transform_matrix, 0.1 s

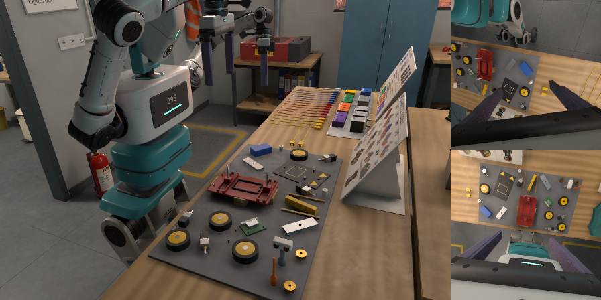R 300 51 424, 0 0 -100, 0 -100 0, 128. L 302 436 297, 11 -26 -96, -31 91 -28, 128. Base. Camera 732 -789 658, -41 79 -46, 90 43 -5
right matrix: 1.000 0.000 -0.001 0.300 0.000 -1.000 0.001 0.051 -0.001 -0.001 -1.000 0.424; gripper: 0.128
left matrix: -0.944 -0.313 0.108 0.302 -0.331 0.906 -0.263 0.436 -0.015 -0.284 -0.959 0.297; gripper: 0.128
base: 0.000 0.000 0.000

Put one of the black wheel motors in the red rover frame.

right matrix: 1.000 0.000 0.000 0.300 0.000 -1.000 0.000 0.051 0.000 0.000 -1.000 0.424
left matrix: -0.941 -0.324 0.103 0.302 -0.339 0.881 -0.330 0.429 0.016 -0.345 -0.938 0.276
